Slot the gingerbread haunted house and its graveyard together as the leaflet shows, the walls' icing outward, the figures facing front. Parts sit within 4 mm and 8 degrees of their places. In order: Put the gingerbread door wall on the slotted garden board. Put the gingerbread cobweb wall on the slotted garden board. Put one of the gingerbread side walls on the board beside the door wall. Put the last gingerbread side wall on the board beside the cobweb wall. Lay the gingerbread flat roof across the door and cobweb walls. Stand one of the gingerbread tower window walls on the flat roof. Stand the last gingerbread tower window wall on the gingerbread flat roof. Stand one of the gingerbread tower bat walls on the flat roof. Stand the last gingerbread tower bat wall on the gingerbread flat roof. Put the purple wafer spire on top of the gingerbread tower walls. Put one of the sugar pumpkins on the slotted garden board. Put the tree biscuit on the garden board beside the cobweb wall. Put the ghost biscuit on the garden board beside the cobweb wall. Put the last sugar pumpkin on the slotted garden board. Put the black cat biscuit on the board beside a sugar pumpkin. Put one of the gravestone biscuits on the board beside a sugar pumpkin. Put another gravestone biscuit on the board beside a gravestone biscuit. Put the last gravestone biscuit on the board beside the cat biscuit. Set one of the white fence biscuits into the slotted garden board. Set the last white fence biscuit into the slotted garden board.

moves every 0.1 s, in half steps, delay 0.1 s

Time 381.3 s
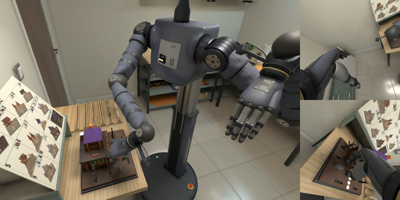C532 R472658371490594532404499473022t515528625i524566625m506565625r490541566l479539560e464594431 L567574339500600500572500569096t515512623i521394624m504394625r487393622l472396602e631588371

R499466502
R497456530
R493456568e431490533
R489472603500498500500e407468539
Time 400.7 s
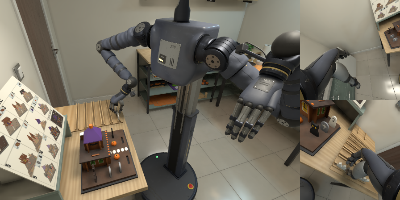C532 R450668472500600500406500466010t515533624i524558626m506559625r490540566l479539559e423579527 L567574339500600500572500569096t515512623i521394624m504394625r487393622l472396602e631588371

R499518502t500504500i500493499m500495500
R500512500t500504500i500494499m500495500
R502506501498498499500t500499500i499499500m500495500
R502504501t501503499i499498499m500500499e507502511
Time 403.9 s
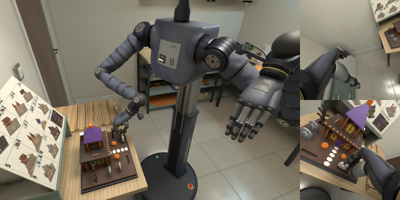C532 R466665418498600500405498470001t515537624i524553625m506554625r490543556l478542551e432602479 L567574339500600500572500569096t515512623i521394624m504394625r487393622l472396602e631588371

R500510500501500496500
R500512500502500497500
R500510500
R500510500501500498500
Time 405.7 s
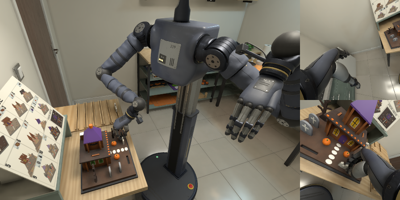C532 R466671418501600501405501470005t514535624i525554625m506556625r490543556l478541551e433604480 L567574339500600500572500569096t515512623i521394624m504394625r487393622l472396602e631588371

R500476500t501493500i500510500m500508500r500497503l500499501e491490495
R499460504t501495500i499509500m500507500r500498506l501498505e487484497
R493442522r500499505l501499504e476476514
R483432548r500500503l501499506e468468538
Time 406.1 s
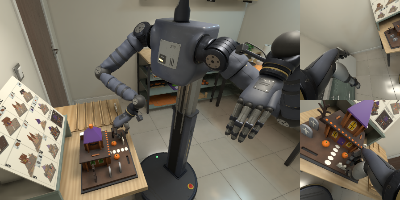C532 R466666419501600501405502470020t515529624i524564625m506564625r490540559l478540553e432602479 L567574339500600500572500569096t515512623i521394624m504394625r487393622l472396602e631588371

R474452586500498500500r500500502e464464576
R463482616r500500502l500499504e466460610
R461502629500498500500r500500502l500500502e472454628
R461506629499498502500r500500502e481442632
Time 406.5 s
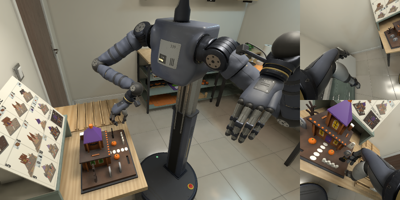C532 R461656435501600501405501469022t515528624i524566625m506565625r490540563l479539559e424594495 L567574339500600500572500569096t515512623i521394624m504394625r487393622l472396602e631588371

R462508627499498502500r500500502
R462508627500498500500
R464508629500496500500
R462508627
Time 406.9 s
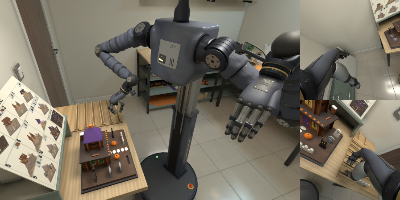C532 R452658463500600500405500468022t515528624i524566625m506565625r490540565l478539560e423580525 L567574339500600500572500569096t515512623i521394624m504394625r487393622l472396602e631588371

R464510619500498500500
R468512604
R478518571
R489524537
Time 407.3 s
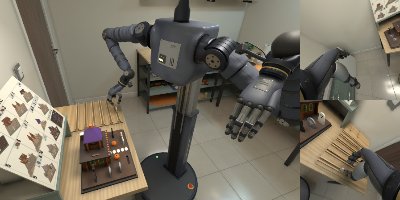C532 R444660489500600500406500466022t515528624i524566625m506565625r490540566l478539560e431560548 L567573339500600500572500569096t515512623i521394624m504394625r487393622l472396602e631588371

R496518512
hold
hold
hold
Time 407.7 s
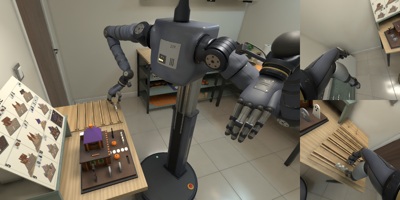C532 R443663494500600500406500466022t515528624i524566625m506565625r490540566l478539560e432559549 L567574339500600500572500569096t515512623i521394624m504394625r487393622l472396602e631588371

R498510499502498501500t500503500i500496500m500497500
R498522499t500504500m500496500
R498526499t500504500i500496500m500496500
R498526499t500504500i500495500m500496500
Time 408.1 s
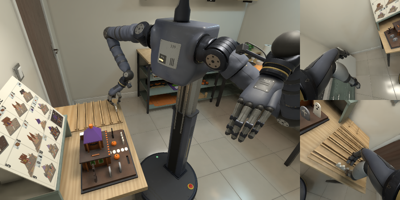C532 R443666494500600501406500465017t515530624i524563625m506563625r490540566l478539560e432561548 L567574339500600500572500569096t515512623i521394624m504394625r487393622l472396602e631588371

R500522500t500503500m500496500
R502518501t500503500i500495500m500496500
R500512500t500504500i500495500m500496500
R498506499i500495500m500496500
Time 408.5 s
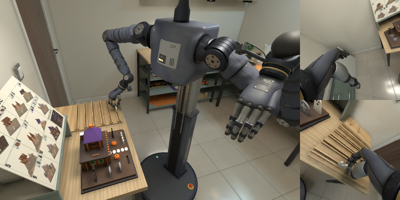C532 R443670494500600501406500465008t515535624i524558625m506558625r490540566l478539560e430565545 L567574339500600500572500569096t515512623i521394624m504394625r487393622l472396602e631588371

Rt500504500i500495500m500496500
R500502500t500499500i500500499m500495500
Rt500505498i499497498m500499499
Rt501510496i499496498m500498498r500500498l500500498
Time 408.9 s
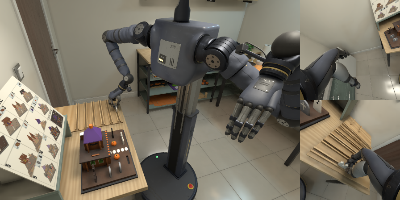C532 R442671493500600501406500465004t515535625i524554626m506554626r490540566l478539560e430566545 L567574339500600500572500569096t515512623i521394624m504394625r487393622l472396602e631588371

Rt501515495i498494498m499497497r500500497l501500497
Rt501513496m499495498
R500498500i498493498r500500497l501501497
R500484500t502511497r500500497
